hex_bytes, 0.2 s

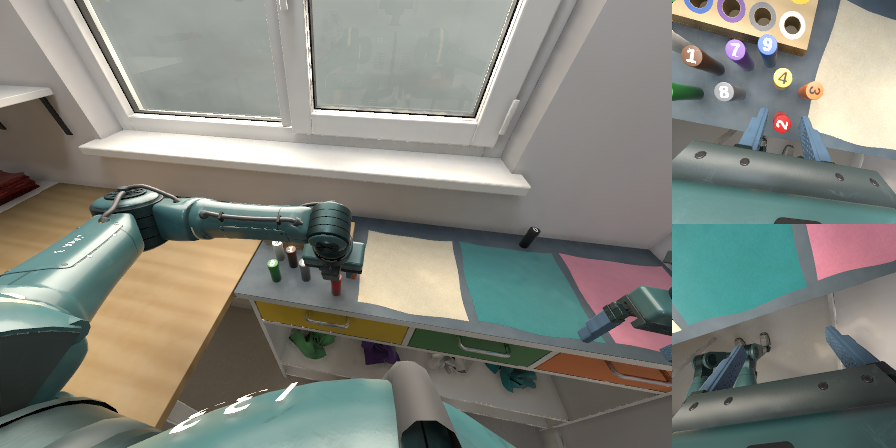R 495 421 167, 0 100 0, 97 0 -26, 110. L 2 439 331, 5 94 33, 98 0 -17, 43. Base. Head 15 42. Camera 1299, 0 67 74, 100 0 0

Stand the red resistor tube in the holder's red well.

8008008008008008000007B37F88D18008008009AD800800800800800
